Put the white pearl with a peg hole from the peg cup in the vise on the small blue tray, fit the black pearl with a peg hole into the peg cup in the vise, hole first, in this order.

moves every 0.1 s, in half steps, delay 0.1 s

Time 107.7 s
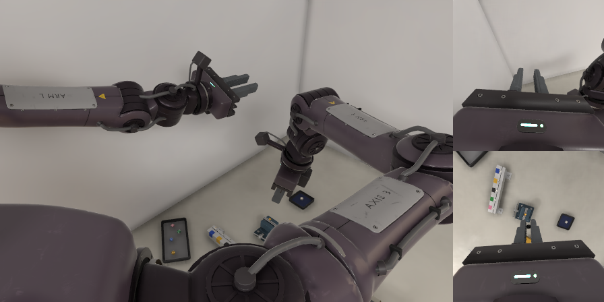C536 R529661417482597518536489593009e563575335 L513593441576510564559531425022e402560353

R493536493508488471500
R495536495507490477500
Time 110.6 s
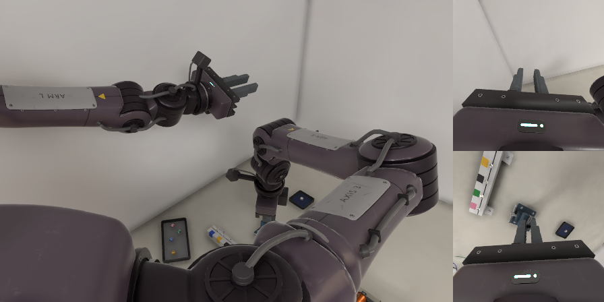C536 R524677418503597524519476595009e556580342 L513593441576510564559531425022e402560353

R501500496500506498500
R501500496500506498500
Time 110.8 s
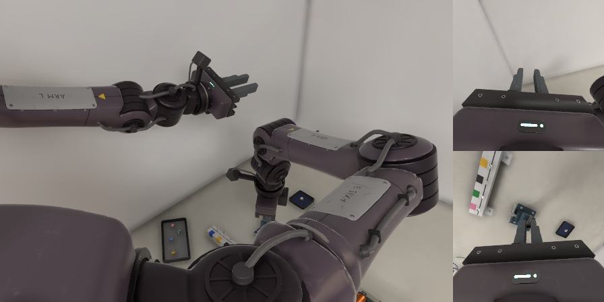C536 R524677418504597524521476595009e556580342 L513593441576510564559531425022e402560353

hold
hold
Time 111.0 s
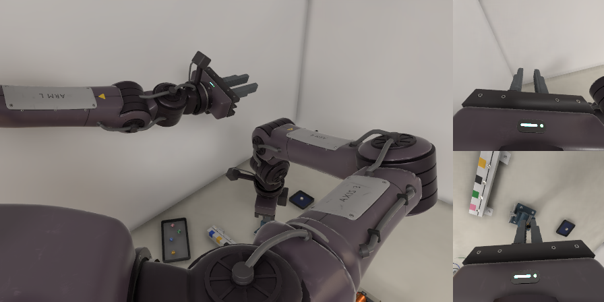C536 R524677418505597524522476594009e556580342 L513593441576510564559531425022e402560353

R500500498500502500500
R500500500500504500500
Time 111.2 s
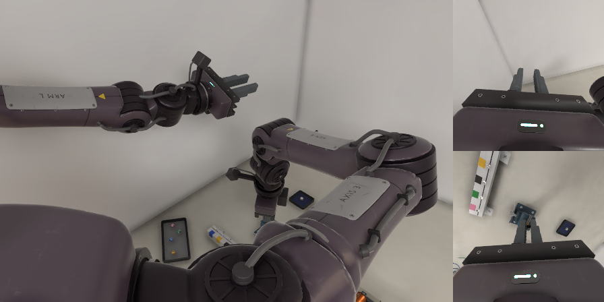C536 R524677418505597524523476594009e556580342 L513593441576510564559531425022e402560353

R498500500500502500500
R498500498500498500500
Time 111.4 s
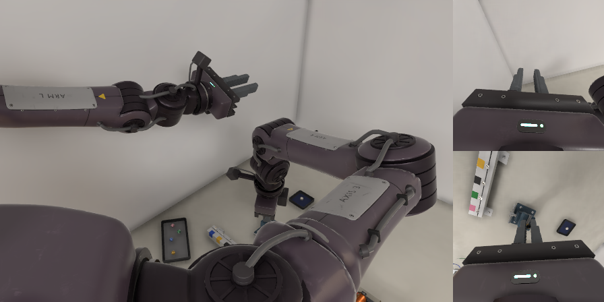C536 R525678418505597523524476594009e556580342 L513593441576510564559531425022e402560353

R498498498500494500500
R498498498500494500500
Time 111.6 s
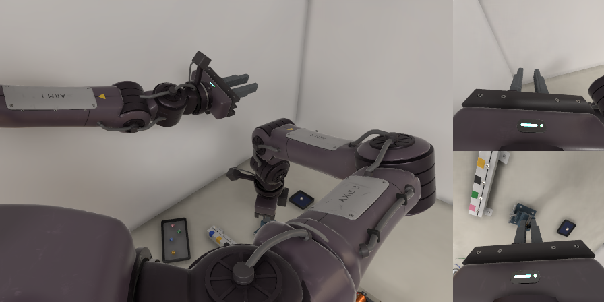C536 R525678418504597523522476595009e556580342 L513593441576510564559531425022e402560353

R498496500500494500500
R498496500502494500500
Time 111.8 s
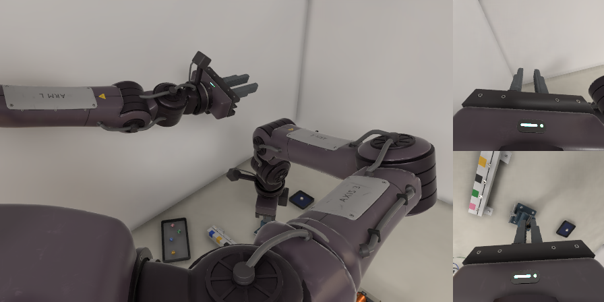C536 R525678418504597523520477595009e556580342 L513593441576510564559531425022e402560353

hold
hold
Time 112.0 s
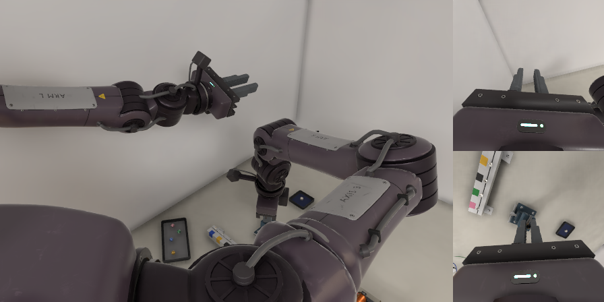C536 R525678418503597524519476595009e556580342 L513593441576510564559531425022e402560353

R498498498500502500500
R498500498500504500500
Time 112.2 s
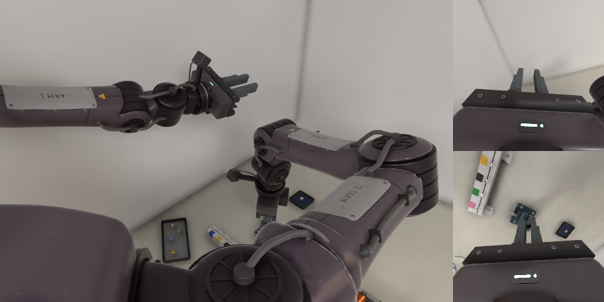C536 R525678418503597523519476595009e556580342 L513593441576510564559531425022e402560353

R498500498500506500500
R498500498500506500500
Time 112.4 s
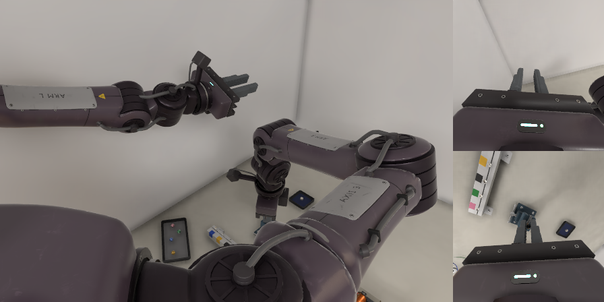C536 R525678418504597523521477595009e556580342 L513593441576510564559531425022e402560353

R498500498502506500500
R498502498502504500500
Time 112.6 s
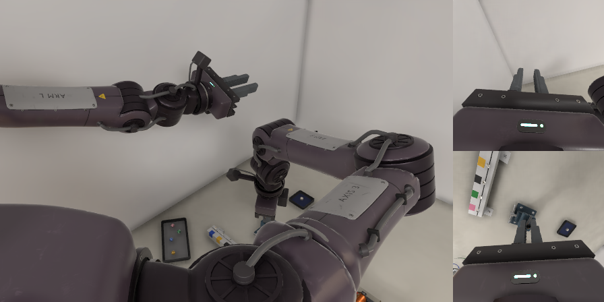C536 R525678418504597523523477595009e555580343 L513593441576510564559531425022e402560353

hold
R498502498500496500500
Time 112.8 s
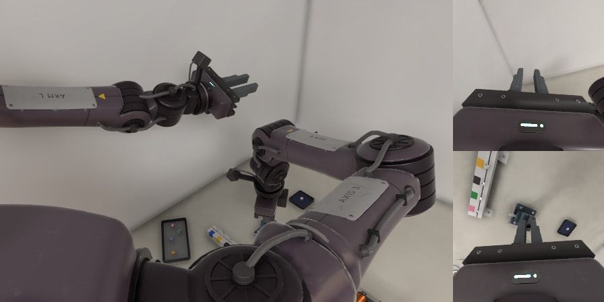C536 R525678418505597524524476594009e556580343 L513593440576510564559531425022e402560353

R498502498500494500500
R498502498500494500500
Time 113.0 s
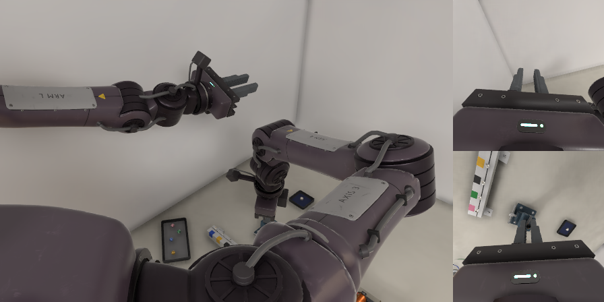C536 R525678418505597524522476594009e555580343 L513593440576510564559531425022e402560353

L498498498
hold
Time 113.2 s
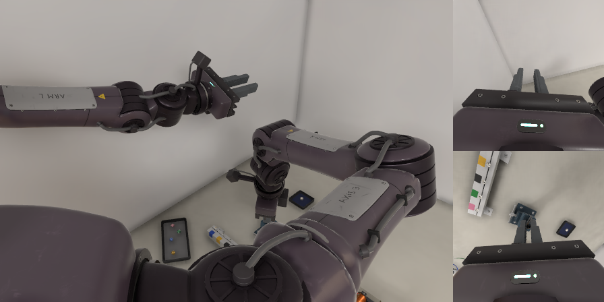C536 R525678418504597524520476595009e556580342 L513593441576510564559531425022e402560353

hold
R498500498
R498500498500500500511
hold
R498498498
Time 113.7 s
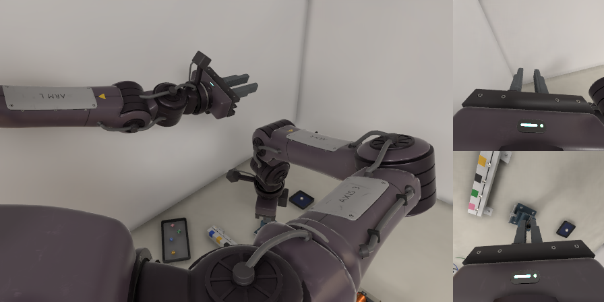C536 R525678418504597524520476595009e556580342 L513593441576510564559531425022e402560353

hold
hold
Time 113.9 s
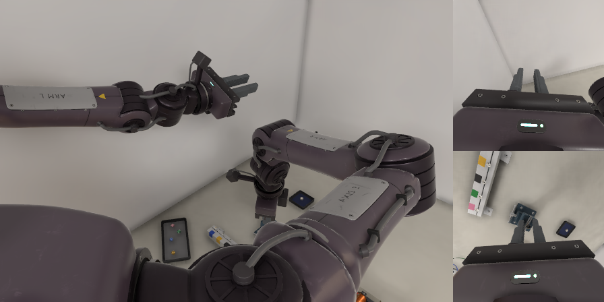C536 R524678418504597524520476595020e556580343 L513593441576510564559531425022e402560353

hold
R499496494500500500509
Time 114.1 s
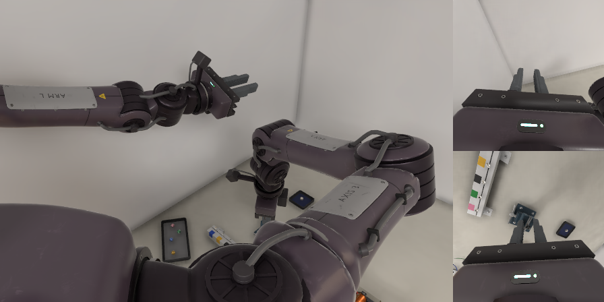C536 R524679418504597524520476595020e556580343 L513593441576510564559531425022e402560353

R499492494
R497486496500500500510
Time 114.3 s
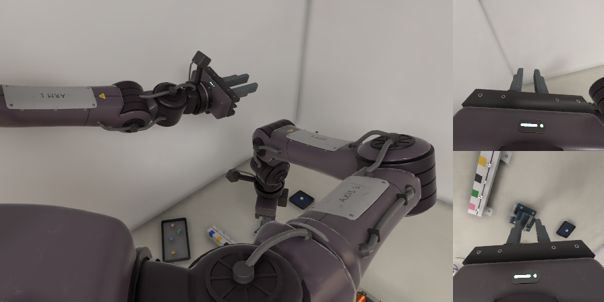C536 R525678418504597523520476595029e556580342 L513593441576510564559531425022e402560353

R499476496
R505466491500500500509
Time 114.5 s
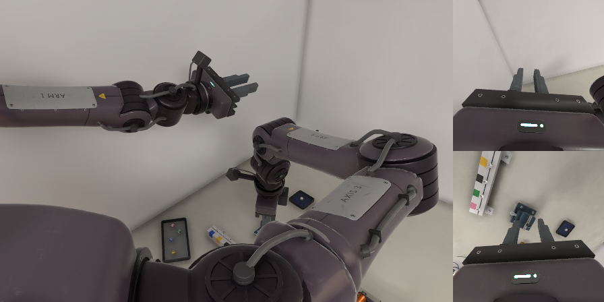C536 R525676418504597523520476595039e557579342 L513593441576510564559531425022e402560353

R516454484
R527444476500500500509
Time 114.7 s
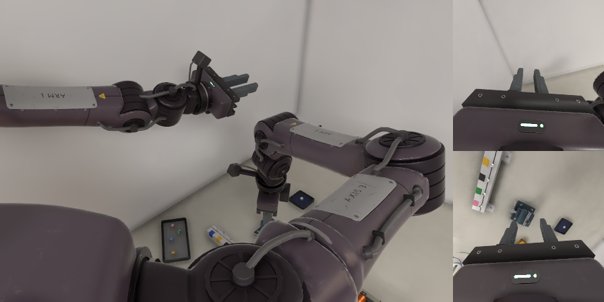C536 R526673417504597523520476595048e557578341 L513593441576510564559531425022e402560353

R537434473
R538434471500500500509e528472466 Le506510501
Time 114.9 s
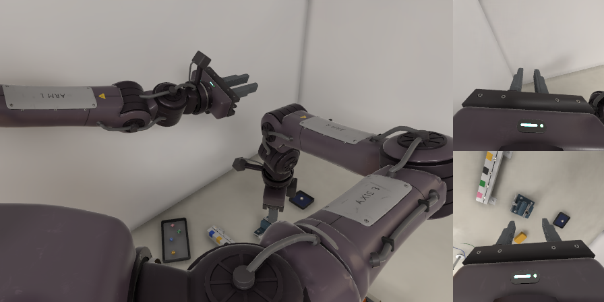C536 R529666414504597524520476595057e561576337 L513593441576510564559531425022e402560353

R533444473
R524458481
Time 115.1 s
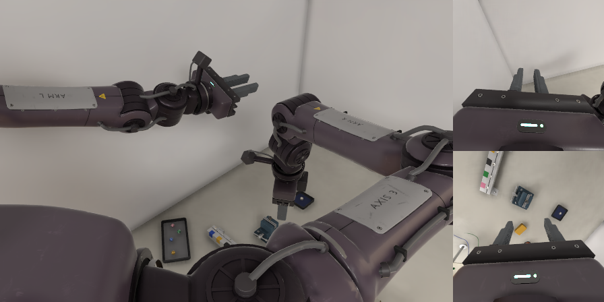C536 R534659411504597524521476595066e565573333 L513593441576510564559531425022e402560353

R511476489
hold
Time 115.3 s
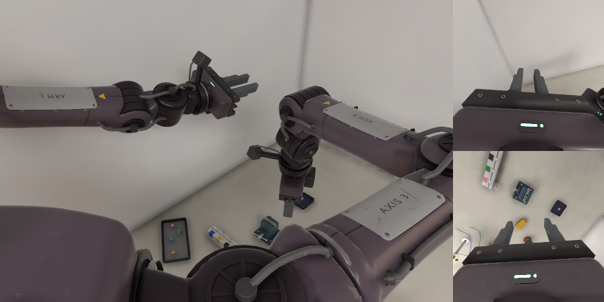C536 R536655410504597524521476595066e567571330 L513593441576510564559531425022e402560353

hold
hold
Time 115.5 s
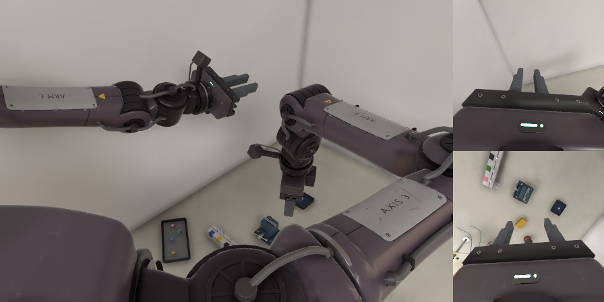C536 R536655409504597524520476595066e567571329 L513593441576510564559531425022e401560353

hold
hold
R502498498
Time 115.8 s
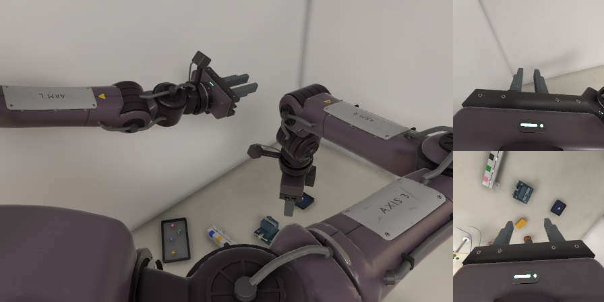C536 R536655410504597524521476595066e567571329 L513593441576510564559531425022e401560353

R502496498
hold
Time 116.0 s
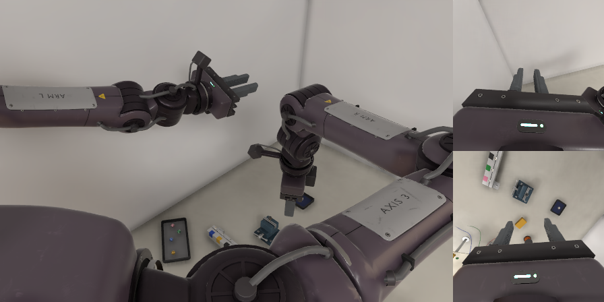C536 R537655410504597524521476595066e567571329 L513593441576510564559531425022e401560353

hold
hold
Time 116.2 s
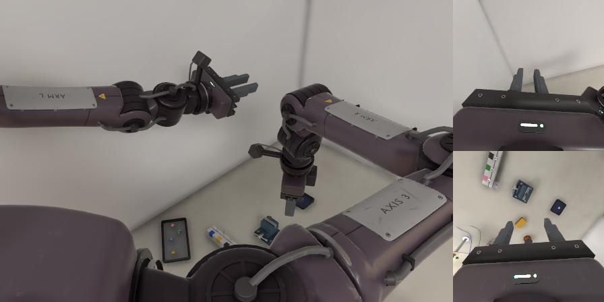C536 R537655410504597524521476595066e567571329 L513593441576510564559531425022e402560353

hold
hold
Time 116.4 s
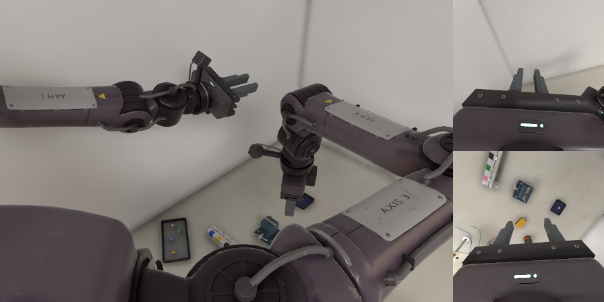C536 R537655410504597524521476595066e567571329 L513593441576510564559531425022e402560353

hold
hold
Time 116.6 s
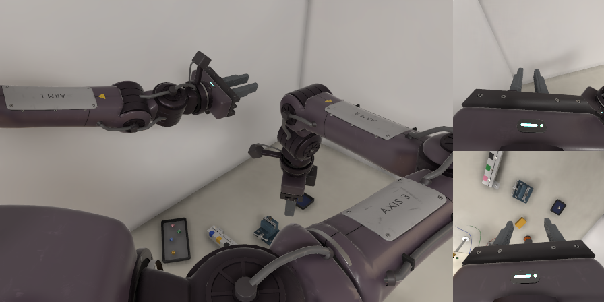C536 R537655410504597524521476595066e567571329 L513593441576510564559531425022e402560353

hold
hold
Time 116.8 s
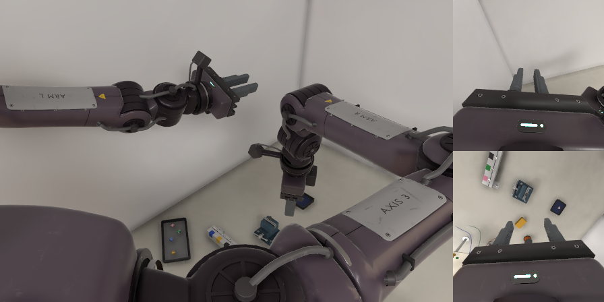C536 R537655410504597524521476595066e567571329 L513593441576510564559531425022e402560353

done
